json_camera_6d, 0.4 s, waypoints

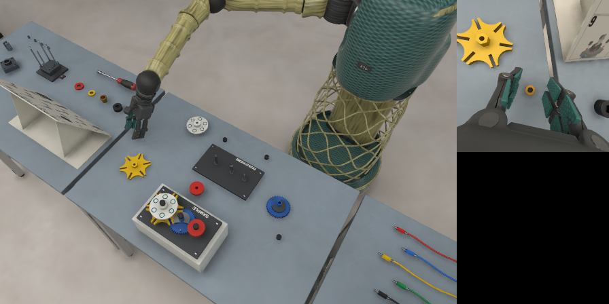R -377 -89 1394, -37 71 60, -58 -68 45, 50. Camera 1173, 0 -54 -84
{"arm": {"position": [-0.377, -0.089, 1.394], "rotation": [-0.727, 0.177, -0.663, -0.576, -0.683, 0.450], "gripper": 0.050}}

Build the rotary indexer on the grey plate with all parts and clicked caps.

{"arm": {"position": [-0.381, -0.077, 1.410], "rotation": [-0.727, 0.179, -0.663, -0.577, -0.682, 0.449], "gripper": 0.050}}
